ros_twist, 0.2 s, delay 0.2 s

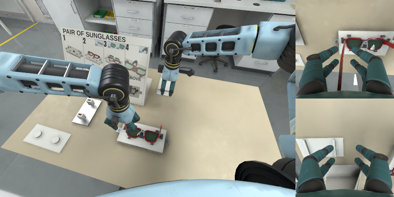R 497 -170 76, 0 0 -100, -92 40 0, 52, tips 19 -34 131, 19 34 131, -19 34 131, -19 -34 131. L 330 44 101, 0 7 -100, -40 -91 -6, 31, tips 18 24 131, 19 -23 131, -19 -23 131, -19 23 131. Base. Camera 126 -13 535, 57 -9 -81, -16 -99 0

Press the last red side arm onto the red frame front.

right_twist: {linear: {x: 0.000, y: 0.000, z: 0.000}, angular: {x: 0.00, y: 0.00, z: 0.00}}
right_gripper: {position: 0.052}
right_thumb: {thumb_x: 0.000, thumb_y: 0.000, thumb_z: 0.000}
right_index: {index_x: 0.000, index_y: 0.000, index_z: 0.000}
right_middle: {middle_x: 0.000, middle_y: 0.000, middle_z: 0.000}
right_ring: {ring_x: 0.000, ring_y: 0.000, ring_z: 0.000}
left_twist: {linear: {x: 0.002, y: 0.000, z: 0.146}, angular: {x: 0.00, y: 0.00, z: 0.00}}
left_gripper: {position: 0.040}
left_thumb: {thumb_x: 0.000, thumb_y: 0.000, thumb_z: 0.000}
left_index: {index_x: 0.000, index_y: 0.000, index_z: 0.000}
left_middle: {middle_x: 0.000, middle_y: 0.000, middle_z: 0.000}
left_ring: {ring_x: 0.000, ring_y: 0.000, ring_z: 0.000}
cmd_vel: {linear: {x: 0.000, y: 0.000}, angular: {z: 0.00}}
